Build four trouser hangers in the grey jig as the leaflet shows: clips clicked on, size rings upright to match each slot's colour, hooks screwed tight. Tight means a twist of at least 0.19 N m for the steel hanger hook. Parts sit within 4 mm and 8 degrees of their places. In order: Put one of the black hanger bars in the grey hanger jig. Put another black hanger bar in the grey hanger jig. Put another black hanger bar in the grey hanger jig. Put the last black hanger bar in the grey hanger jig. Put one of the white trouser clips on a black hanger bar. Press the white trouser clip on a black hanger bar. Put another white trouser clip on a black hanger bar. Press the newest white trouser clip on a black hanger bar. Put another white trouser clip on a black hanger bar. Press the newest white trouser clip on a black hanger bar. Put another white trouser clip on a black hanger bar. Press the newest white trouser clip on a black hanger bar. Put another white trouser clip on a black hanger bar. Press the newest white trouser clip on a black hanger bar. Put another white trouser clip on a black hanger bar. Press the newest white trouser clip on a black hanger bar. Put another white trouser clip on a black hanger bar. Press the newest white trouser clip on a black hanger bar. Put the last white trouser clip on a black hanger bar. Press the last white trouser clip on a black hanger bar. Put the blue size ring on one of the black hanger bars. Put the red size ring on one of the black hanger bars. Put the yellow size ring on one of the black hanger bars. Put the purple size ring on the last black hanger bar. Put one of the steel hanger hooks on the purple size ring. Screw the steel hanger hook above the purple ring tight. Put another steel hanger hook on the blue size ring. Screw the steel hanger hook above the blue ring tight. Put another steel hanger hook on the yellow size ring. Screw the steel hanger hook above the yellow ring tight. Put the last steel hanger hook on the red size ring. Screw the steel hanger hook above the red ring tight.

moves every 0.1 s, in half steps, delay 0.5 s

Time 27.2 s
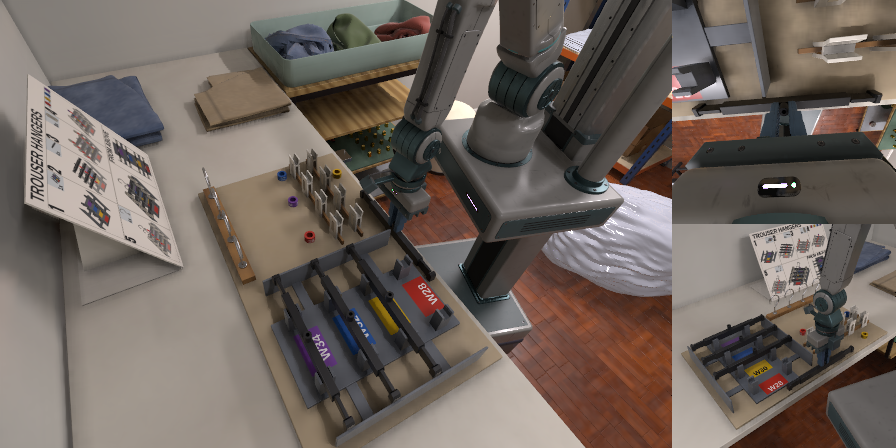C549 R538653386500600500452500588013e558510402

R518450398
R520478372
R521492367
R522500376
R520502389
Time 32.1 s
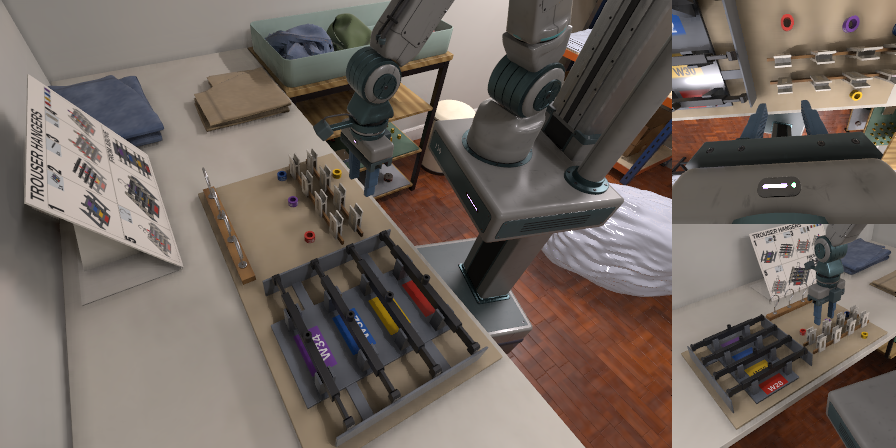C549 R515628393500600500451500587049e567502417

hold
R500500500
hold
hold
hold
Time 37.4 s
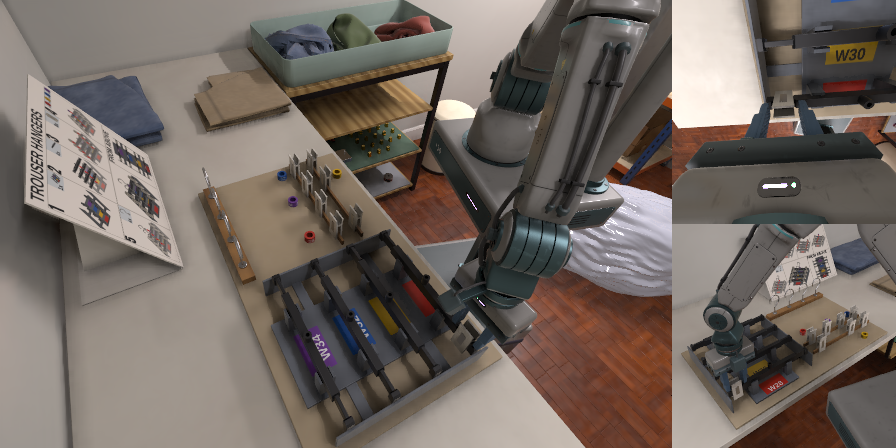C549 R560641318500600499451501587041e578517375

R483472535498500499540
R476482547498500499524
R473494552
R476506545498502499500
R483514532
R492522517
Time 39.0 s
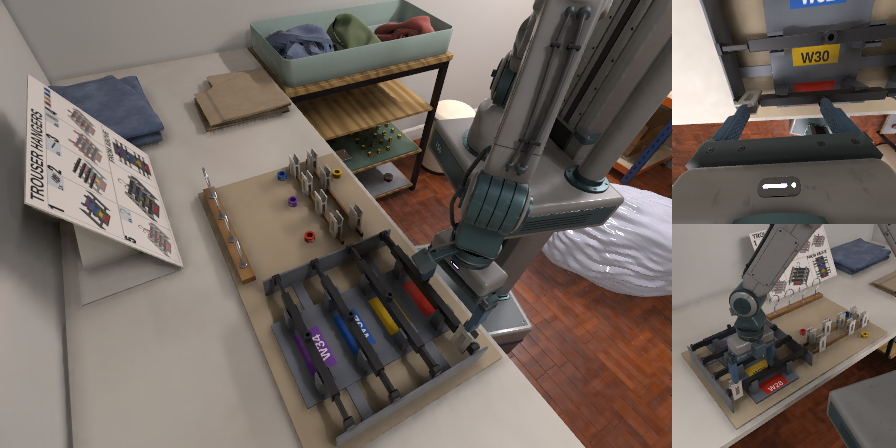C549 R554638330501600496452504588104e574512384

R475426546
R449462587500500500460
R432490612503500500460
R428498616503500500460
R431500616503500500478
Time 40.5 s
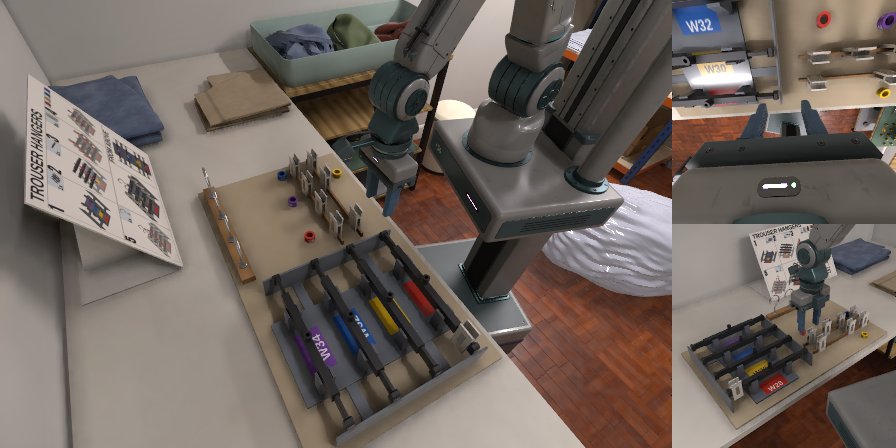C549 R523626379500600498452501587049e571501413

R500508500
hold
hold
hold
R500514500
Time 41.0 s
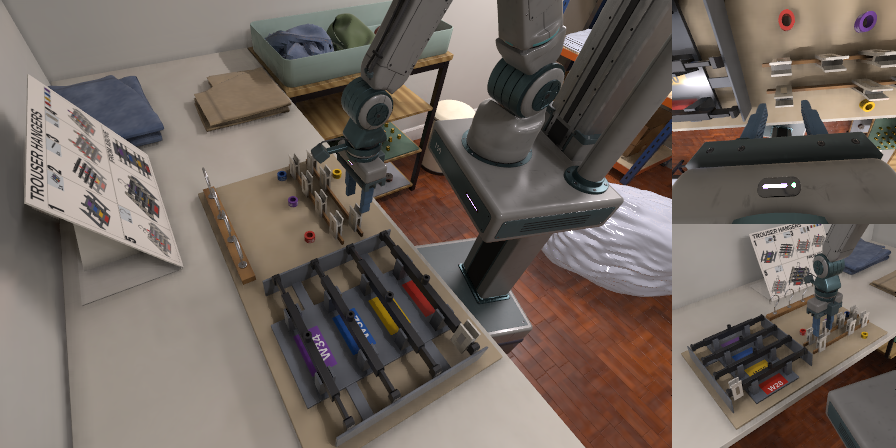C549 R516640391500600500452501587049e558507412

R500528500
R500538500
R500534500499502502460
R502520501499502502460
R500506500500500500460
hold
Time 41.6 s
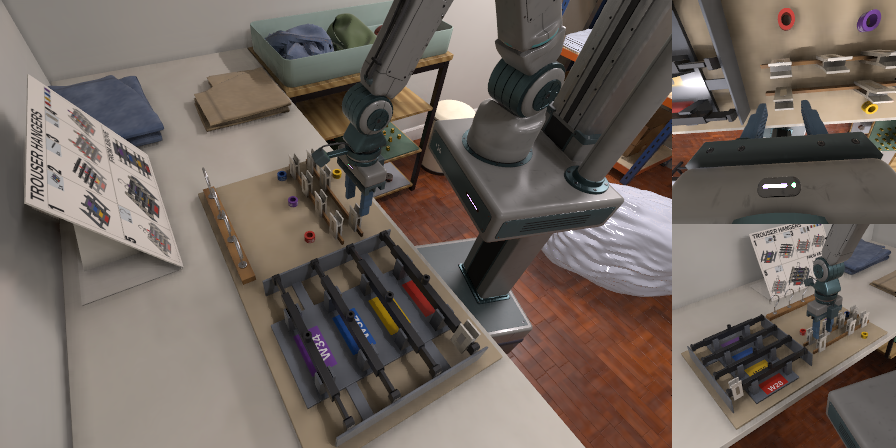C549 R516642391500600500452500588049e556508411

R500500500
R500486500
R500466500
R501430498
R504406491
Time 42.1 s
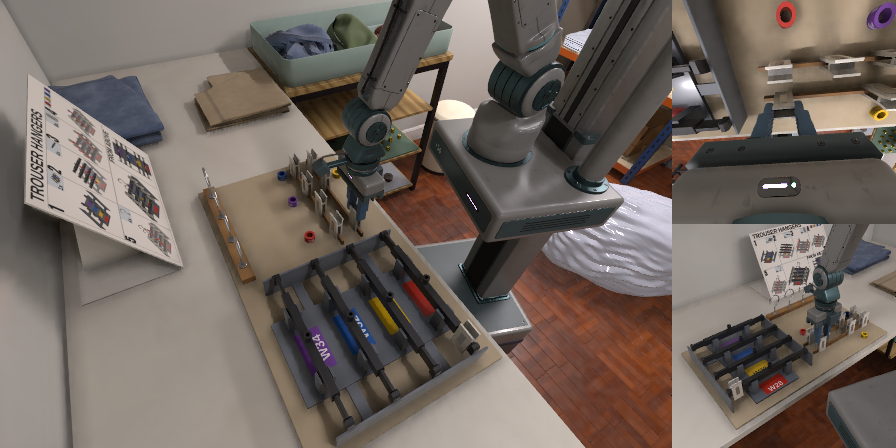C549 R516648391500600499452500588030e552511409

R516406452
R528426411
R538458375
R541482365500500500500
R541496360
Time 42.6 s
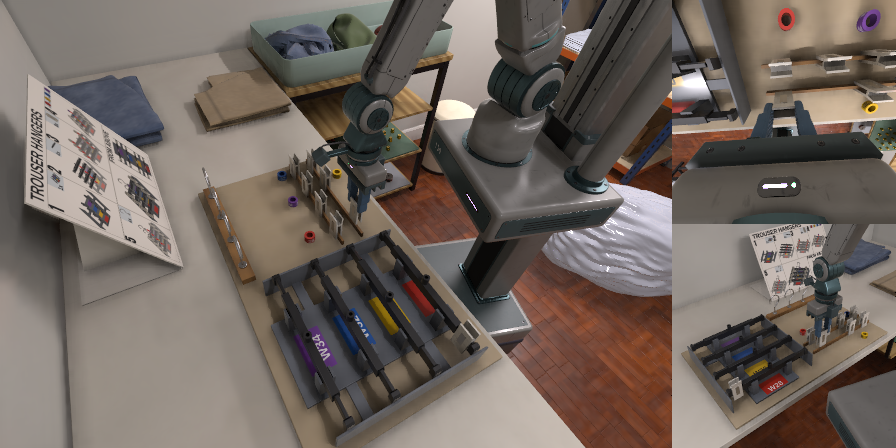C549 R516639390500600499452500588030e557507411

R541498360
R541500360
R543500362
R544500360
R543500362
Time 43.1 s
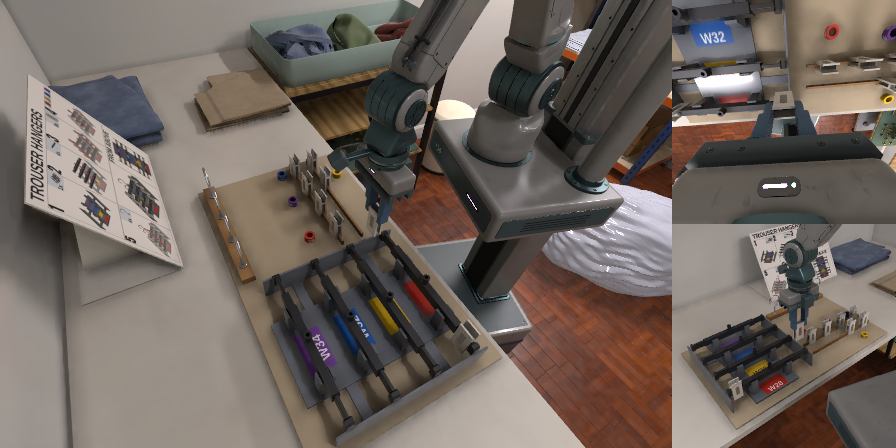C549 R524626365500600500452500588030e569503408

R540506369e513542424
R534514383499500502500
R526520417
R514522453
R505514484
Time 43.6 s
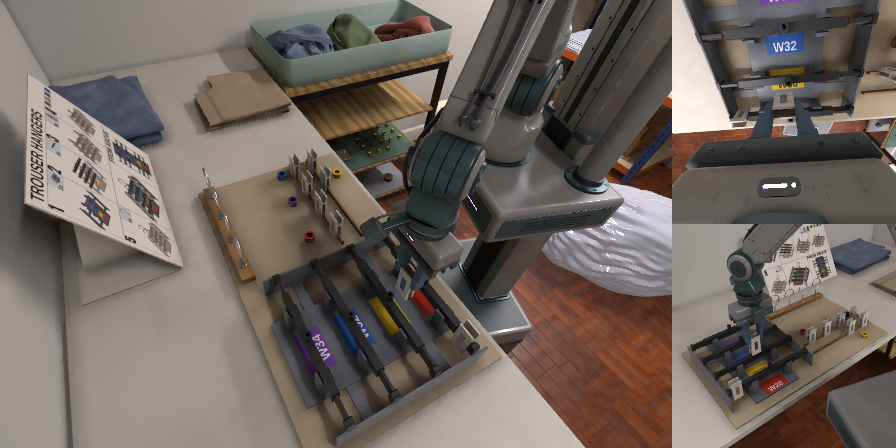C549 R536626330500600500452500588030e570510391

hold
hold
hold
hold
hold
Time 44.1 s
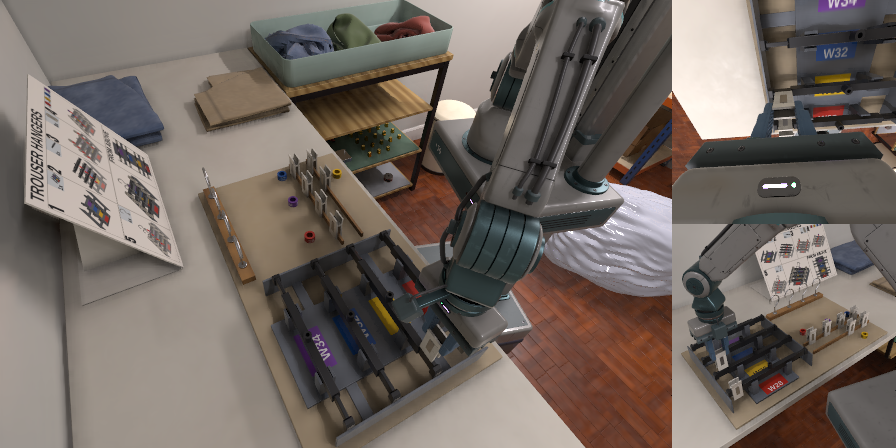C549 R543630308499600500452500588030e572519375

R498510499
R497520500
R497530500
R499534502
R500536500
R500536500
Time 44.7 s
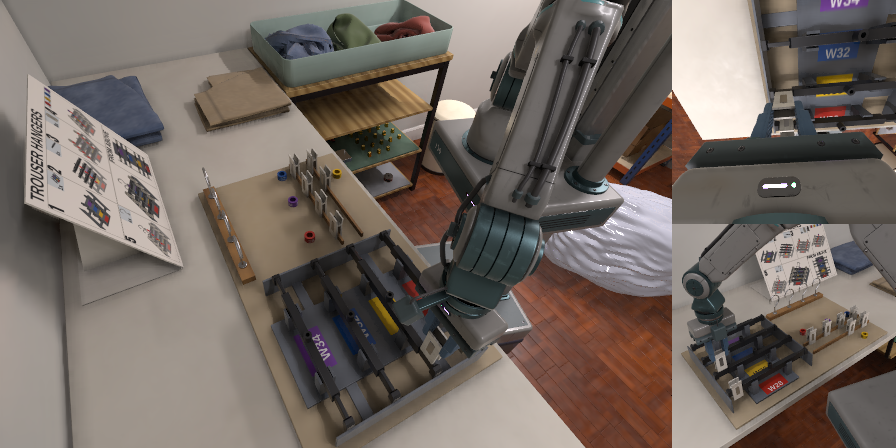C549 R543630308499600499452500588030e572520375

R500530500
R500522500500500500511
hold
R500502500
hold
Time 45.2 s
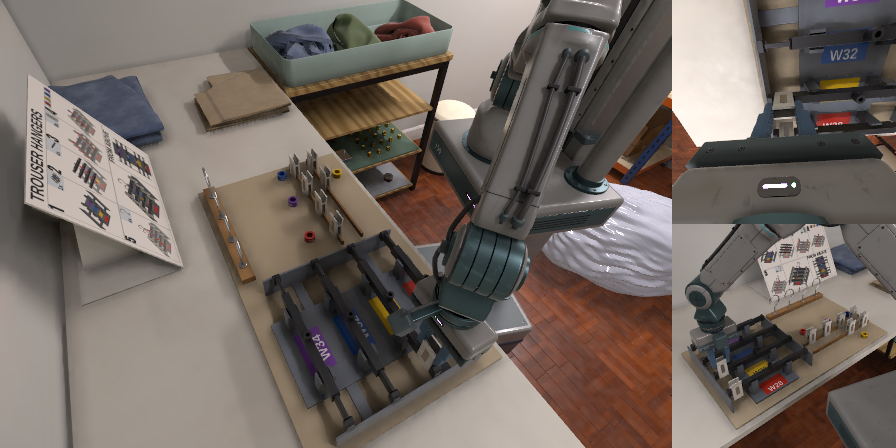C549 R543638308499600499452500588030e571523372

R500498500
R500486500
R499474504500500500540
R491468518498500499540
R482472537497500498540
R474484551497500498530
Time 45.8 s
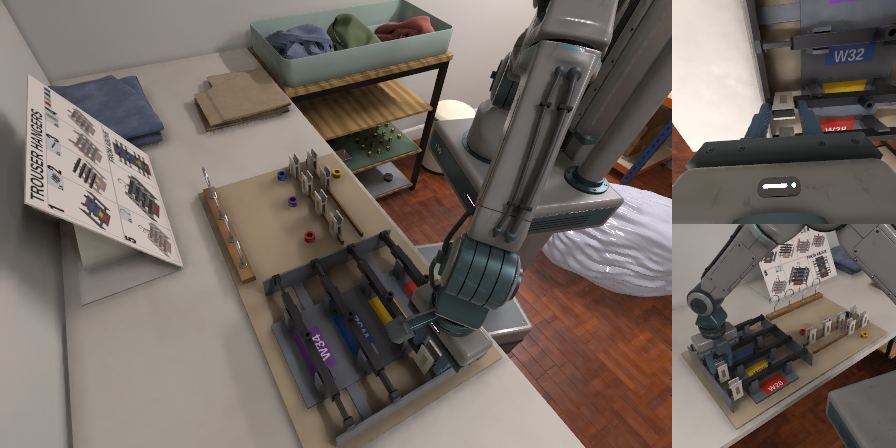C549 R543642308499600499452500588041e570525370

R473494555497500498500
R478508546
R484516531500500497500
R492524514
R496526505
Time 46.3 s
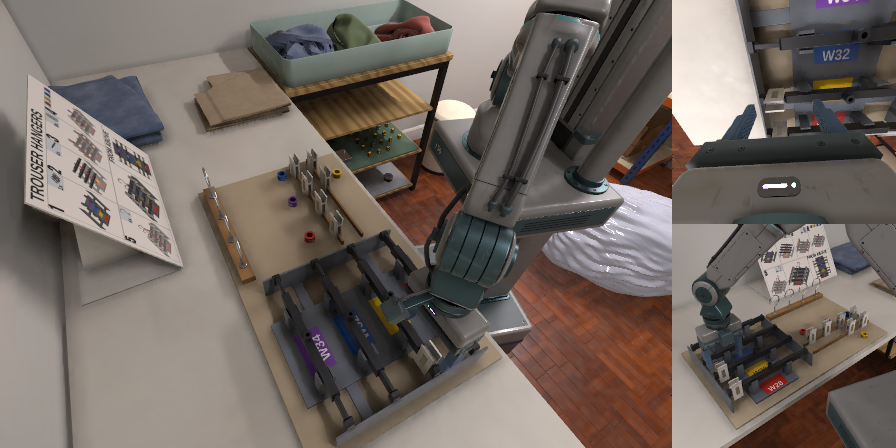C549 R540636313500600498452502588097e570521374

R500526500
R502532501
hold
R500532500
hold
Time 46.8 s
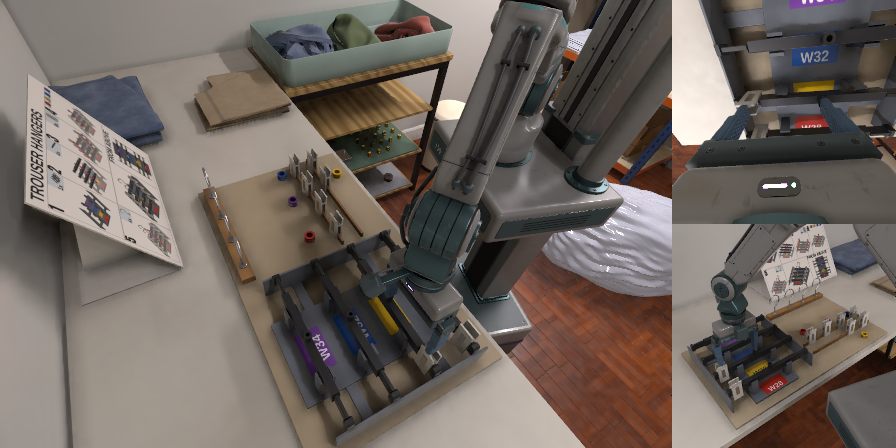C549 R536638321502600497452504588104e566519379

R502532501
hold
R502524501
R502510501
R500482500
R500440500
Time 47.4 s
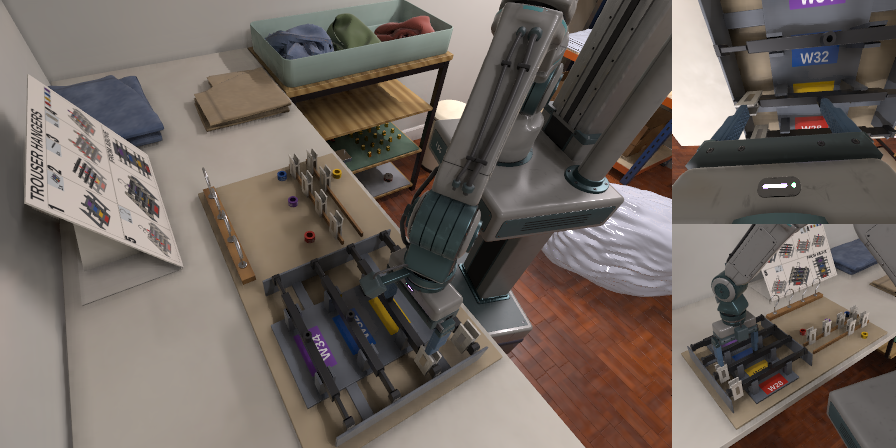C549 R536638321501600497452504588104e565520379

R489420524
R469440570
R450476608502500501460
R442492622502500501460
R444496623502500501460
R444500623502500501484
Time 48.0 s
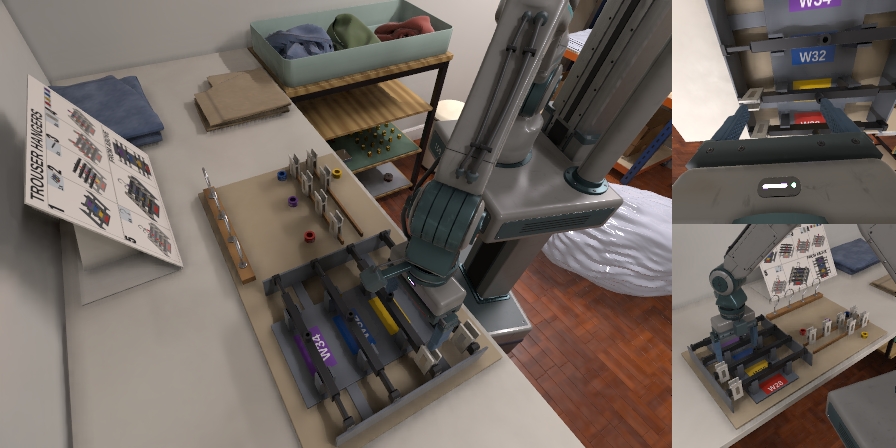C549 R536634321502600497452503588104e567518381

R444500623
R444500623503500500500
R444504623
R444514623503500502500
R454536603
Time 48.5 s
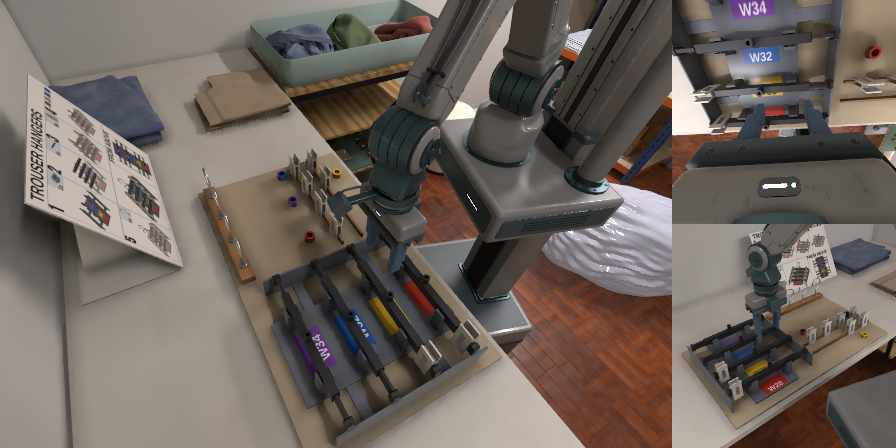C549 R523626348501600498452503588048e566509397

R468564568
R484574533
R494560511
R499534502
hold
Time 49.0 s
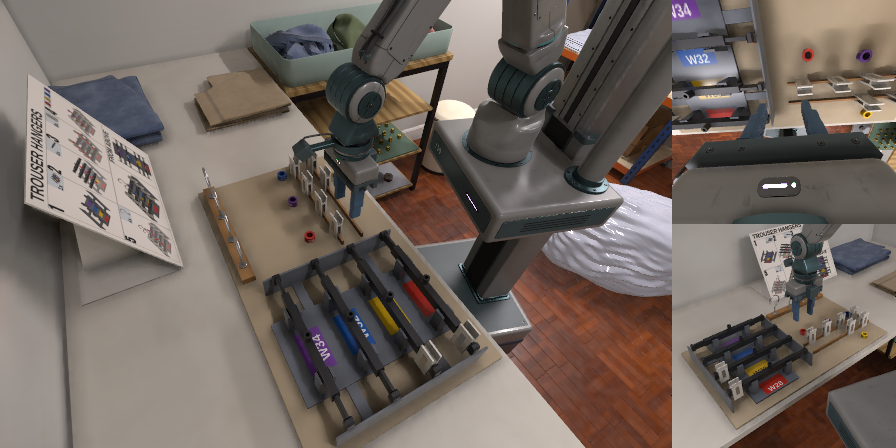C549 R508628378500600499452501588049e562506410

R500504500
hold
hold
hold
R500514500
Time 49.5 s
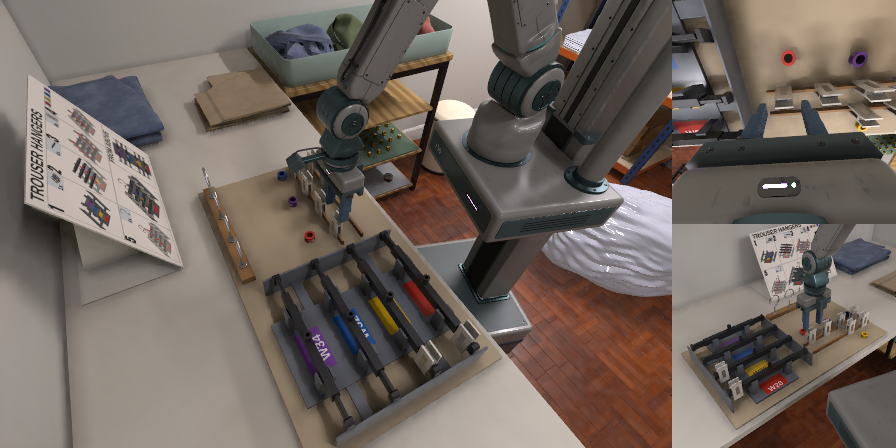C549 R505641385500600499452500588049e552511409

R500528500
R500538500
R500534500500502500460
R500522500500502500460
R500508500500500500466
hold
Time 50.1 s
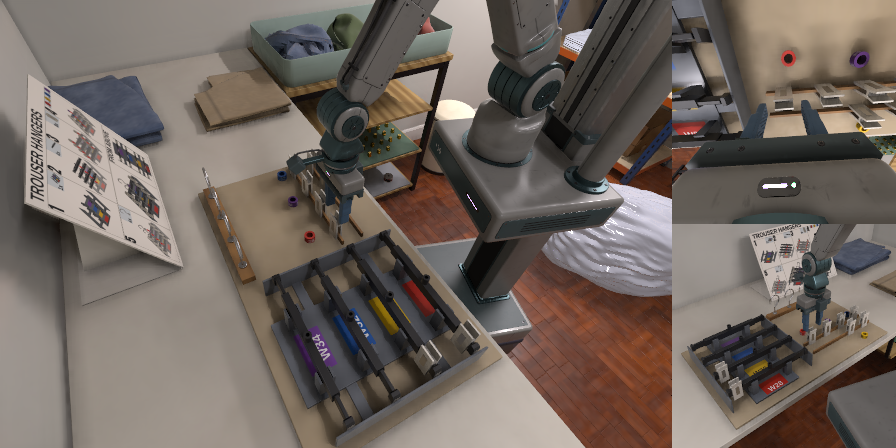C549 R505643385499600500452500588049e551512409

R500502500
R500490500
R501468498
R502432497
R504406485
R511412446
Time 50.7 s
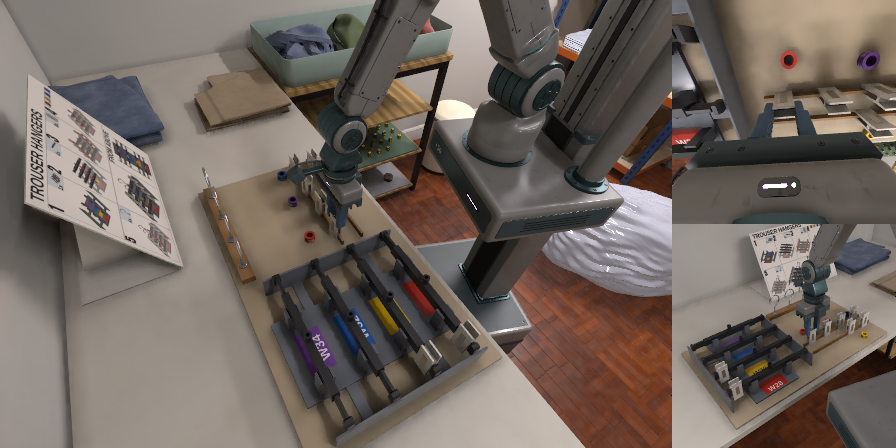C549 R505648385499600500452500588029e547515406

R521438400
R528468368
R530486359
R531498360
R530500359
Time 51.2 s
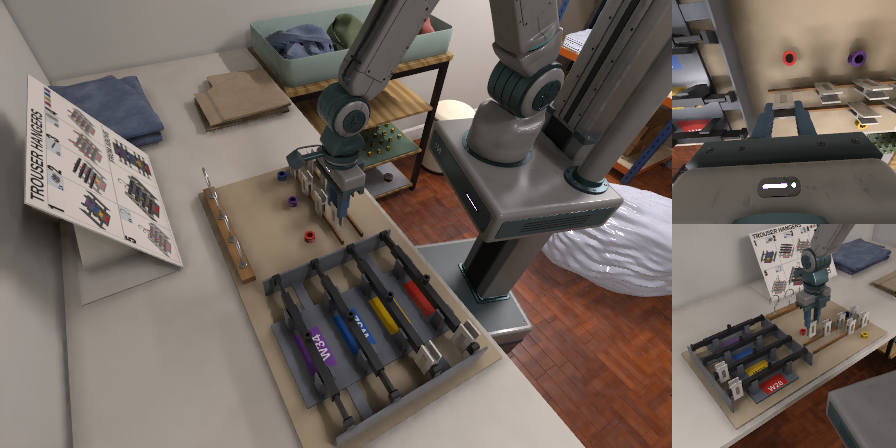C549 R505639384499600499452500588029e555509410

R531500358
R531500358
R530502359
R530502362
R528504368
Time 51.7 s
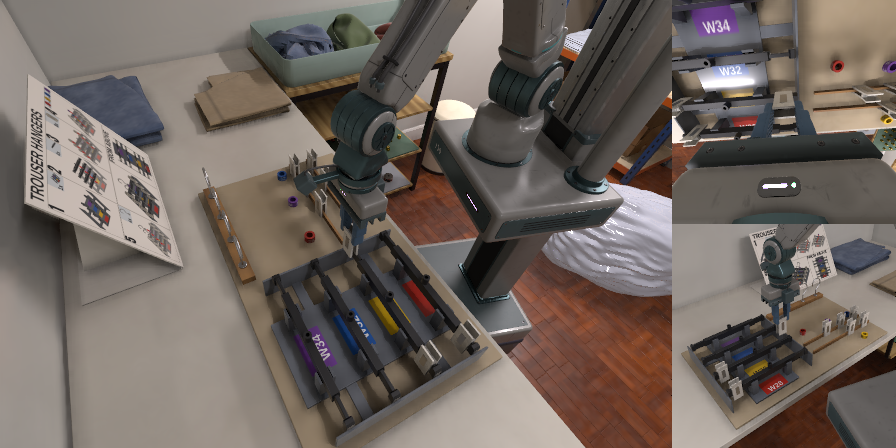C549 R512628354500600500452500588029e561510398

R527506379
R520510412
R513512447
R504508478
hold
